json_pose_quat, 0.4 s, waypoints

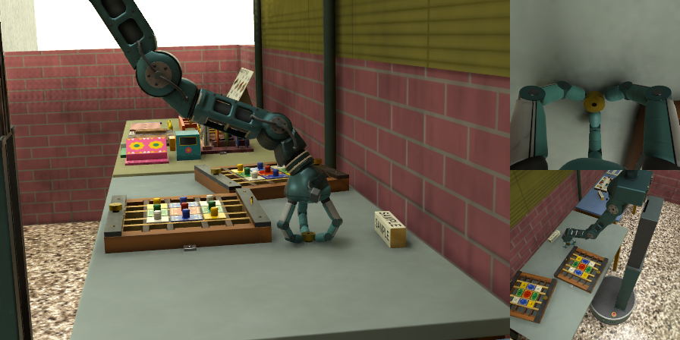R 525 -89 0, 0 0 -100, -81 59 0, 33, tips 0 -25 136, 21 12 135, -21 12 136. Base. Camera 117 -1516 438, 20 96 -19, 98 -21 -3
{"arm": {"position": [0.525, -0.089, 0.000], "rotation": [0.001, -0.455, 0.891, 0.001], "gripper": 0.033, "thumb": [0.000, -0.025, 0.136], "index": [0.021, 0.012, 0.135], "middle": [-0.021, 0.012, 0.136]}, "base": [0.000, 0.000, 0.000]}

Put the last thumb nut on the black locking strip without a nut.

{"arm": {"rotation": [0.002, -0.455, 0.891, 0.001], "gripper": 0.024, "thumb": [0.000, -0.021, 0.137], "index": [0.018, 0.010, 0.137], "middle": [-0.017, 0.010, 0.137]}}
